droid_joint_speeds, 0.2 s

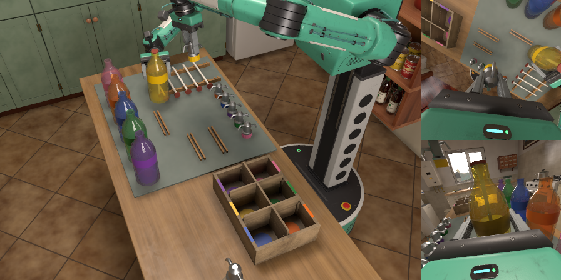R joints 56 55 -74 82 -4 49 -111, 661 -222 161, 26 97 0, 97 -26 1, 79. L joints 115 -1 -103 73 -64 98 86, 570 -74 335, -6 22 -97, 26 -94 -23, 27. Torso joints 700. Base. Camera 979 984 1055, -28 -64 -71, -91 42 -2

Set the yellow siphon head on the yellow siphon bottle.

[0.15, -0.29, -0.26, 0.17, -0.12, 0.07, 0.04, 0.37, -0.06, -0.28, -0.02, -0.47, 0.00, 0.10, -0.11, 1.00, 0.002, 0.000, 0.000, 0.00]
